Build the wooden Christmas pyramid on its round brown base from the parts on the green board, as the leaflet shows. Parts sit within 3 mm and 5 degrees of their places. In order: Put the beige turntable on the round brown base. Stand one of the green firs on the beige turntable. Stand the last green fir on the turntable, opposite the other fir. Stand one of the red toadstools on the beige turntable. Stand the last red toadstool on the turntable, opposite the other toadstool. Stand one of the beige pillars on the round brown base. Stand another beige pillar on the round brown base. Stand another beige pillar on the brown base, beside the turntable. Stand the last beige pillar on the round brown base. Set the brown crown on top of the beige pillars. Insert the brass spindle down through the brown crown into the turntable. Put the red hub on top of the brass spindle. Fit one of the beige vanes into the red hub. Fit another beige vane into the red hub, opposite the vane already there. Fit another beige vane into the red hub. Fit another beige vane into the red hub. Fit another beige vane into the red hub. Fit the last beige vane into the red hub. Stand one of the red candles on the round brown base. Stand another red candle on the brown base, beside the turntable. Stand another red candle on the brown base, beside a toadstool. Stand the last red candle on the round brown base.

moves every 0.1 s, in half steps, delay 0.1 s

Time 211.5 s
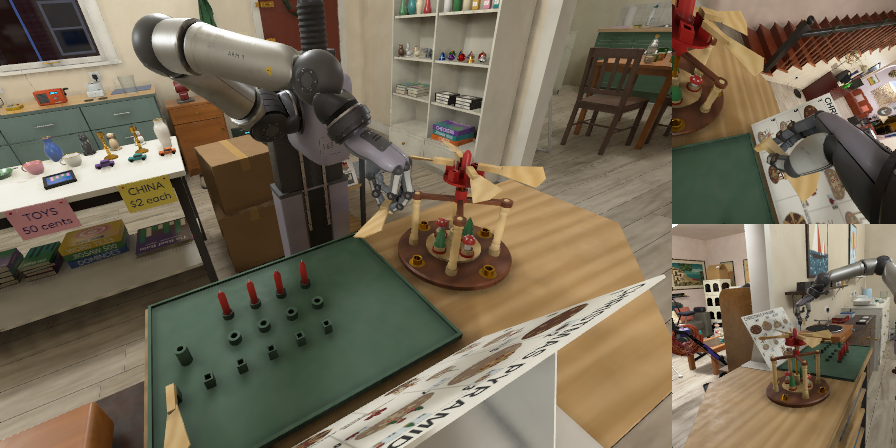C533 R519560359502600500582498442008t512528604i521548606m505550605r491535550e432501402

R599478597499554498500e627402593
R596486602499550498500e628424599
R593494606499546498500e625446600
R584500598498538499500e612466591
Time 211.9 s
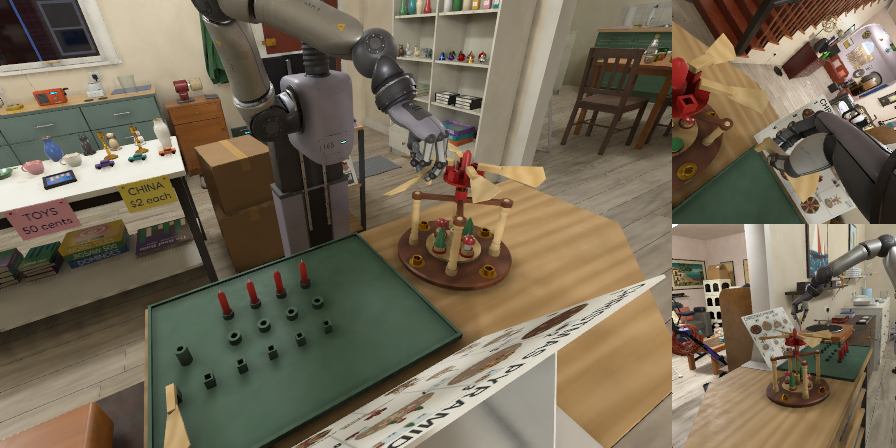C533 R536558376502600498560497420008t512528604i521548606m505550605r491535550e454486418

R572504587498530499500e589484567
R555506569500522500500e559498534
R539508551500514500500e538504507
R524508532500508500500e521508494
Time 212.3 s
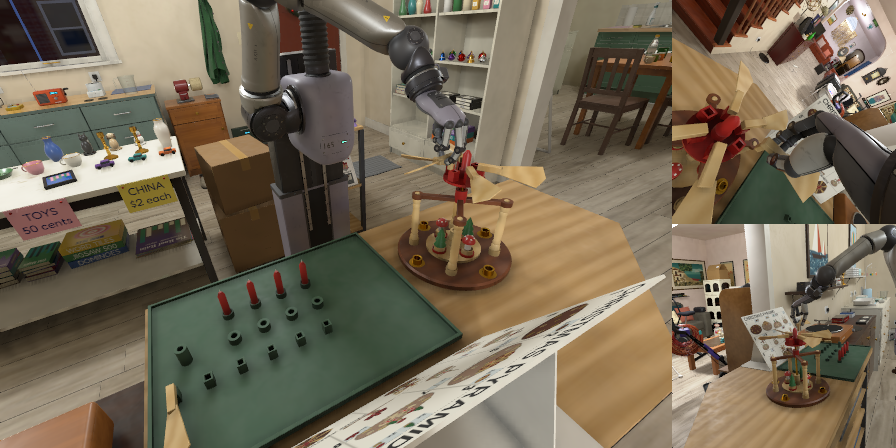C533 R546559389502600497547497412008t512528604i521548606m505550605r491535550e467484427

R514506519500506500500e512506490
R507504510
hold
hold
